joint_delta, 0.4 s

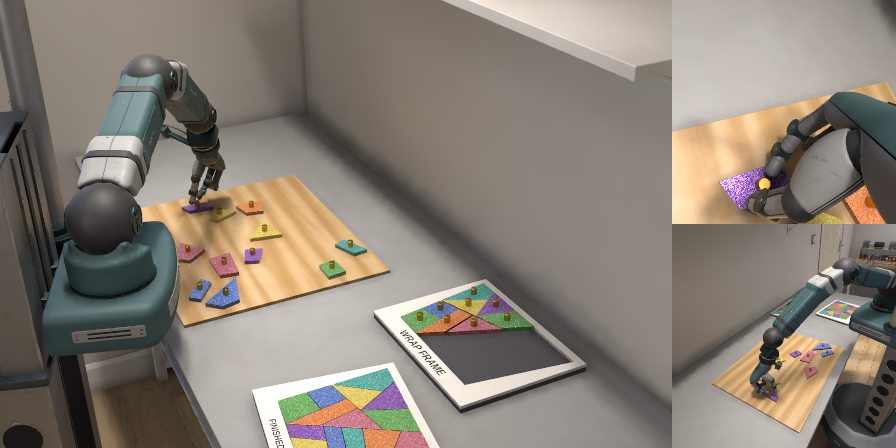R joints -78 64 63 33 27, 174 675 33, -32 -17 -93, 54 78 -33, 13, tips 18 14 125, 22 43 118, 5 40 64. Torso joints 628. Base. Camera 302 -1335 985, 8 88 -46, 99 -11 -4

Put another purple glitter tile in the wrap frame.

R500509499491500501t500500500i500500500m500500500 B500500500
